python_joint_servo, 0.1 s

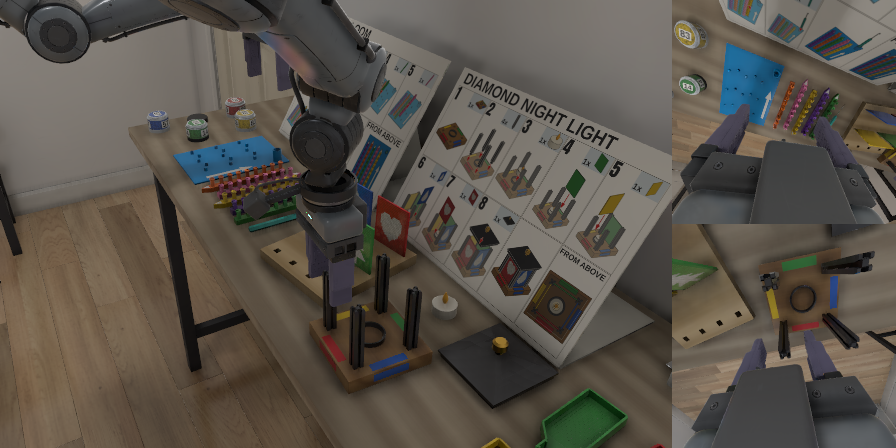R joints 81 72 -116 107 -57 -13 135, 358 -418 102, 1 0 -100, -23 -97 0, 56. L joints 36 -11 -16 71 2 -108 18, 591 58 203, 0 0 -100, 0 -100 0, 94. Torso joints 615. Base. Camera -36 -915 592, 53 65 -54, 77 -63 0
right.servo_j([1.411, 1.264, -2.027, 1.874, -0.991, -0.223, 2.361])
right.gripper.move(0.056)
left.servo_j([0.624, -0.194, -0.277, 1.244, 0.029, -1.894, 0.309])
left.gripper.move(0.094)
torso.move(0.615)
base.move(0.000, 0.000, 0.000)

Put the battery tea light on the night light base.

right.servo_j([1.450, 1.273, -2.005, 1.871, -1.045, -0.194, 2.290])
left.servo_j([0.625, -0.194, -0.277, 1.242, 0.030, -1.892, 0.309])
